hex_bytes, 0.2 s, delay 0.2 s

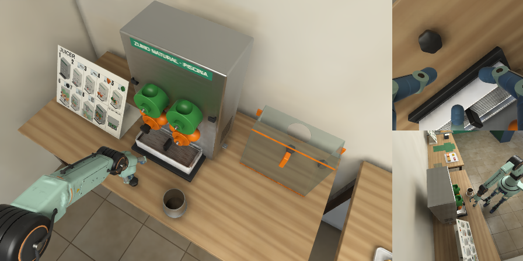R -234 971 445, 7 93 36, 12 -37 92, 58, tips 0 -37 147, 32 19 147, -32 18 147. Base. Camera 1095, 2 84 54, 100 -2 0

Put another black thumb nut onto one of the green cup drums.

8157A98248E282C68D978800800800800800800800800800800800800
